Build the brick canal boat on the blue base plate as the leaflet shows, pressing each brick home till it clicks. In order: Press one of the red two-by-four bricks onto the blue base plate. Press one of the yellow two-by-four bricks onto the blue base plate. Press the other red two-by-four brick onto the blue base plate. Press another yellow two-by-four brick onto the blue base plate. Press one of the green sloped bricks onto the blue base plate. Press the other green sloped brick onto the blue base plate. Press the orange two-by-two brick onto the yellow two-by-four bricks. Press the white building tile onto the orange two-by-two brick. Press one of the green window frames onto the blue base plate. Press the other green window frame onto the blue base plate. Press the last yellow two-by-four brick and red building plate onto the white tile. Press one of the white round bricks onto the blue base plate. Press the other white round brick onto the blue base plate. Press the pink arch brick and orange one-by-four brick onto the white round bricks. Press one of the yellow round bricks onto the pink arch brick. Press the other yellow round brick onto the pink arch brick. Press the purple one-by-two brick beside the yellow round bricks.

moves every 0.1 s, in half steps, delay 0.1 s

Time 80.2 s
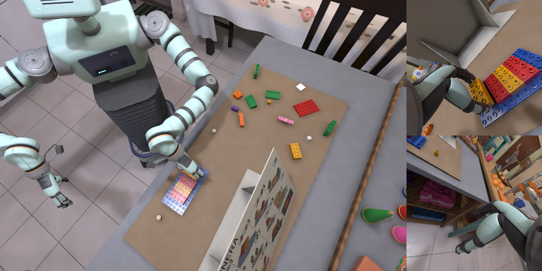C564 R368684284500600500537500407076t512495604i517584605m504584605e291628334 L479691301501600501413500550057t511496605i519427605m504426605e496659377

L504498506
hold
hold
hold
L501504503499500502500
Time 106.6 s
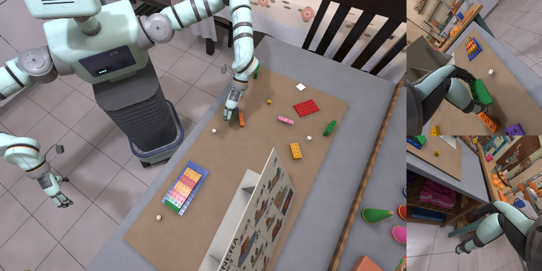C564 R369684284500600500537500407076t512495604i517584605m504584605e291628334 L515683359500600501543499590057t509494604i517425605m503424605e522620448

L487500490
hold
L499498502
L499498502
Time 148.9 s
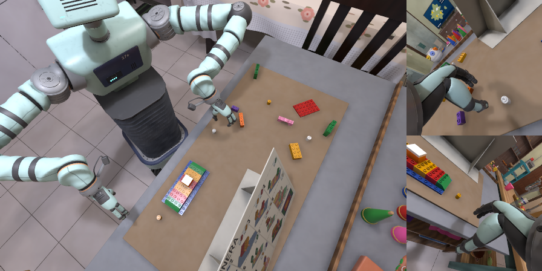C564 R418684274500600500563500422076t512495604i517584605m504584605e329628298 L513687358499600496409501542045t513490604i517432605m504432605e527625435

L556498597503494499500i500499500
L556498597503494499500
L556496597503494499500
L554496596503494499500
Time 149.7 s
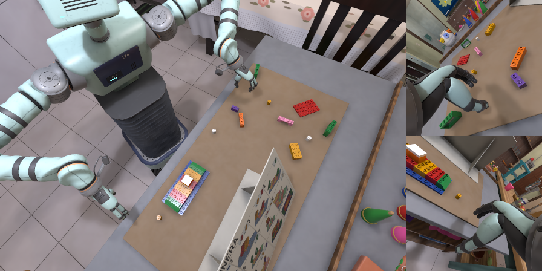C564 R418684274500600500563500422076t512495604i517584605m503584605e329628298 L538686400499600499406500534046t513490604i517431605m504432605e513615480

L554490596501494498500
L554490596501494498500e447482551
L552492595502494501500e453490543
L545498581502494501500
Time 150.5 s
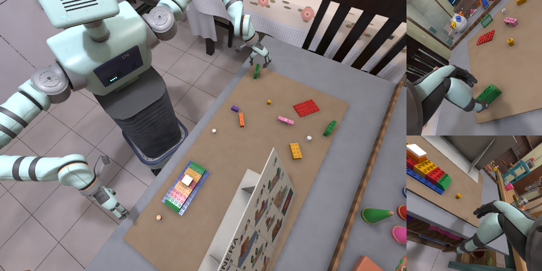C564 R418684274500600500563500422076t512495604i517584605m504584605e330628298 L555688430499600500404499528046t513490604i517431605m504432605e499610493

hold
L499506497501498498500t500498500i500502500m500502500
L497518497501496498500t500495500i500505500m500505500
L499524497
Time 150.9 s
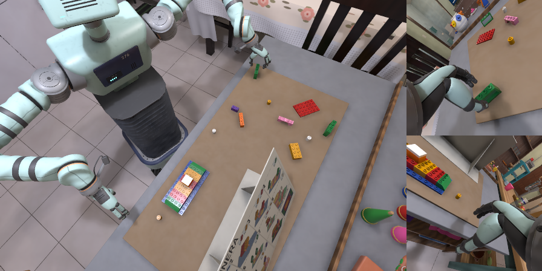C564 R418684274500600500563500422076t512495604i517584605m504584605e330628298 L555691429500600500404500527042t513488604i517433605m504434605e500610492

L498524499t500495500i500505500m500505500
L497514501t500496500i500505500m500504500
Lt500496500i500505500m500504500
Lt500496500i500505500m500504500
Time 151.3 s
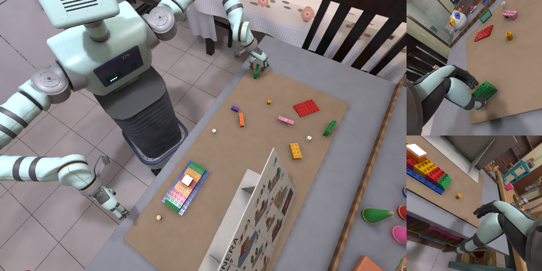C564 R418684274500600500563500422076t512495604i517584605m504584605e330628298 L555694429500600500404500526031t513483605i517440605m504439605e502611491

Lt500496500i500505500m500504500
Lt500496500i500505500m500504500
Lt500496500i500505500m500504500
Lt500495500i500505500m500504500
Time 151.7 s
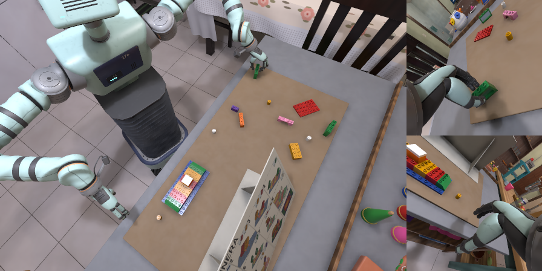C564 R418684274500600500563500422076t512495604i517584605m504584605e330628298 L555694429500600500404500526021t513478605i517446605m504444605e502611491

Lt500495500i500505500m500504500
Lt500495500i500505500m500504500
Lt500495500i500506500m500504500
L499492502t500500499i500500499m500504500
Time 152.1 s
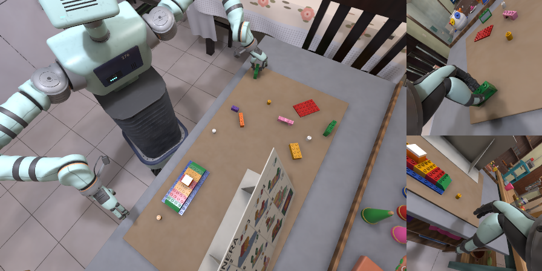C564 R418684274500600500563500422076t512495604i517584605m504584605e330628298 L555694429500600500404500526013t513475605i517450606m504449605e502611491

L499488502t500497499i500503499m499500500
L497480501t501487496i500508497m500502499
L497472501t502478493i500514495m500504497
L497464501t503474490i499517493m501508496
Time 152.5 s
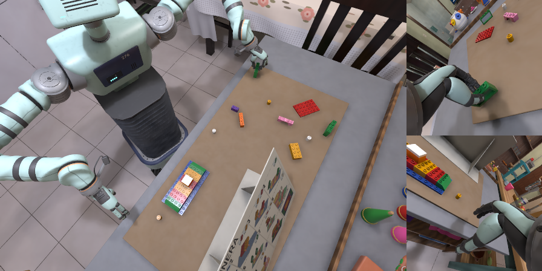C564 R418684274500600500563500422076t512495604i517584605m504584605e330628298 L555691429500600500404500526011t513473604i518451606m503449605e500610492

L497462501
L497474501t503476490i498517493
hold
hold
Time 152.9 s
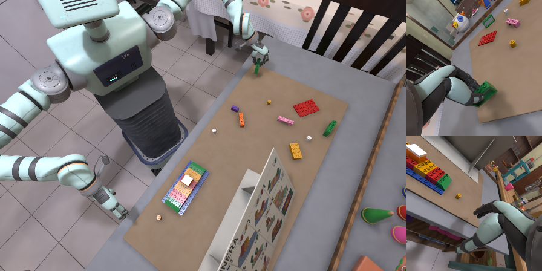C564 R418684274500600500563500422076t512495604i517584605m504584605e330628298 L555686429500600500404500526010t513472604i515450606m504450605e498609494

hold
hold
Li502519492
L499496502i502514495
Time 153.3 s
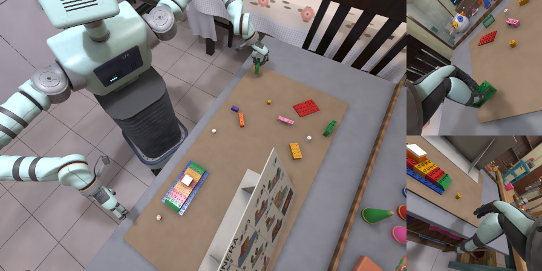C564 R418684274500600500563500422076t512495604i517584605m504584605e330628298 L555686429500600500404500526009t514472604i514450606m504450604e498609494

Lm500506497
Lt501477490
Lt500477490
Lm500507497
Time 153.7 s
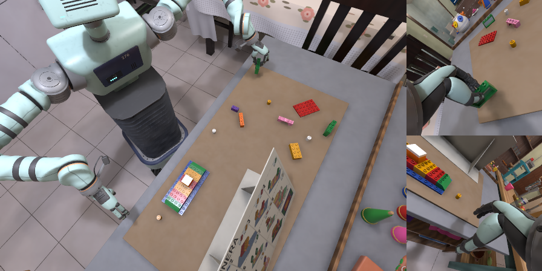C564 R418684274500600500563500422076t512495604i517584605m503584605e330628298 L555686429500600500404500526010t513472604i518449606m504449605e498609494

hold
hold
hold
L489490484500510500500
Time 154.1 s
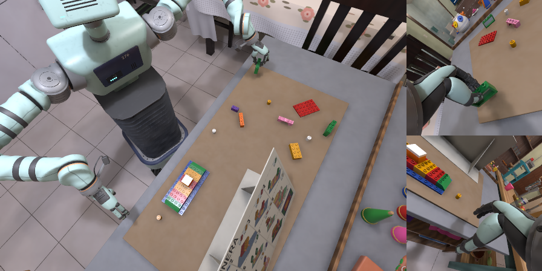C564 R418684274500600500563500422076t512495604i517584605m504584605e330628298 L555686429500600500404500526010t512471604i518449606m504448605e498609494

L477482464500520500500
L461480439499528497500e514510493
L449480421499534497500e524512484
L444480410498538499500e535514476
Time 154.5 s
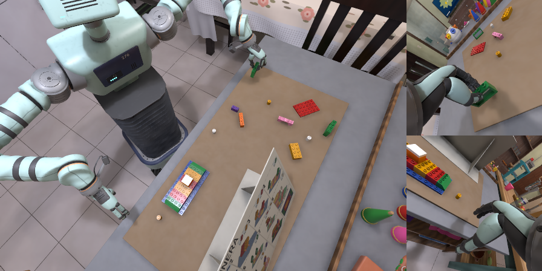C564 R418684274500600500563500422076t512495604i517584605m504584605e330628298 L549683419501600500409501542010t512471604i518449606m504448605e499610493

L443484407500538500500
L442486409500538500500
L444488410497538501500
L444488410497538501500
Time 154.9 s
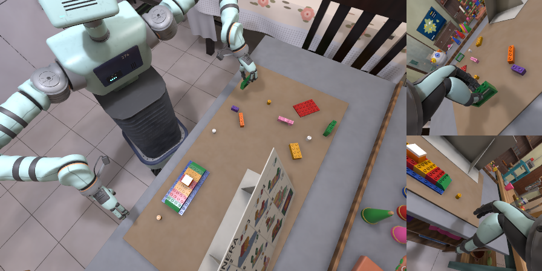C564 R418684274500600500563500422076t512495604i517584605m503584605e330628298 L535680396501600500428501569010t512471604i518449606m504448605e510613483

L445488412498538499500
L445488412498538499500
L445488412497536501500
L445490412497536501500
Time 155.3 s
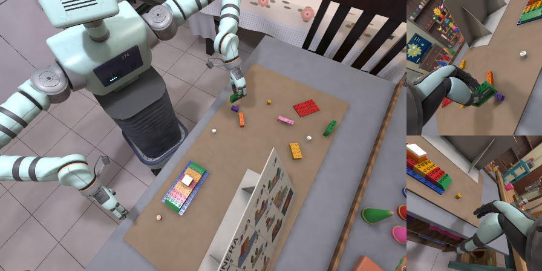C564 R418684274500600500563500422076t512495604i517584605m504584605e330628298 L523678376501600499450502587010t512471604i518449606m504448605e519617469

L445490410497538501500
L445492412498538499500e528514412
L445492412496538498500e522512411
L446492413496538500500
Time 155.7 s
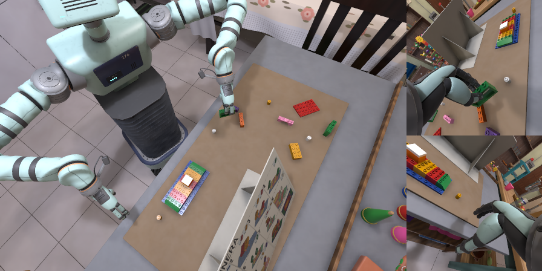C564 R418684274500600500563500422076t512495604i517584605m504584605e329628298 L511677356501600498477503597010t512471604i518449606m504448605e526620451

L445492412497538501500
L445492412497538501500
L445494412497538501500
L445496410497536501500
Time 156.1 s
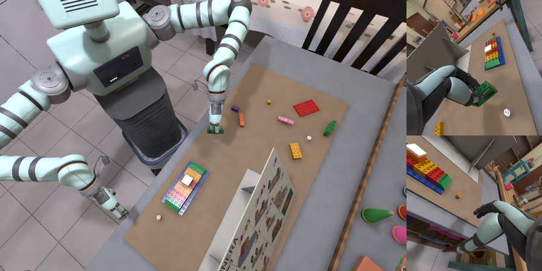C564 R418684274500600500563500422076t512495604i517584605m504584605e329628298 L499676336499600497506503600010t512471604i518449606m504448605e526624430

L446498409497536501500
L446500409496536500500
L445504410496536500500
L448512414497536501500
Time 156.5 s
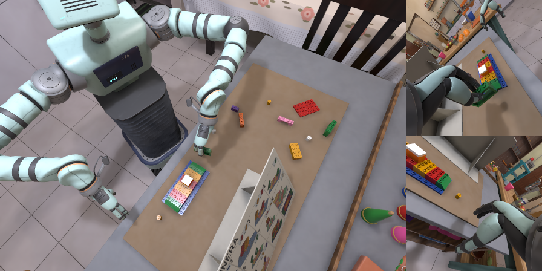C564 R418684273500600500563500422076t512495604i517584605m503584605e329628298 L486676315498600496534504594010t512471604i518449606m504448605e521630408

L455522423497536501500
L471532452498526499500
L488536482498514499500
L500524500
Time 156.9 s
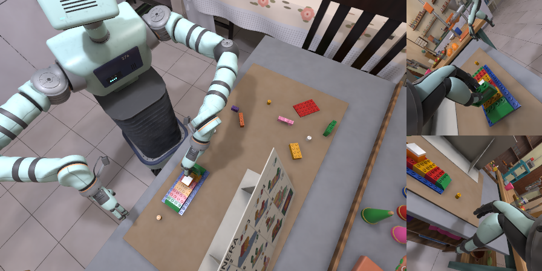C564 R418684273500600500563500422076t512495604i517584605m503584605e329628298 L479683303497600497552504585010t512471604i518449606m504448605e513638395

hold
hold
hold
hold
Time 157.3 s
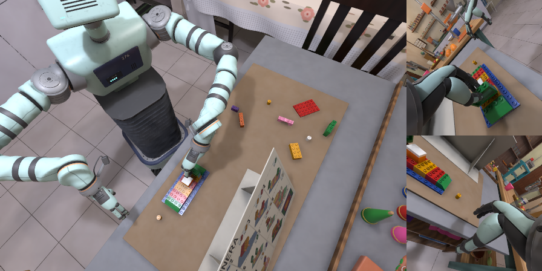C564 R418684273500600500563500422076t512495604i517584605m504584605e329628298 L479684304497600496552505585010t512471604i518449606m504448605e513639395

hold
hold
L504498506
hold
L501496503
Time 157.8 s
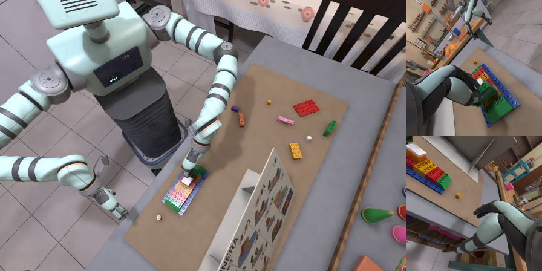C564 R418684273500600500563500422076t512495604i517584605m504584605e329628298 L480685304497600496552505585010t512471604i518449606m504448605e514639395

hold
hold
L500504504497498501500e500500500
L499510506
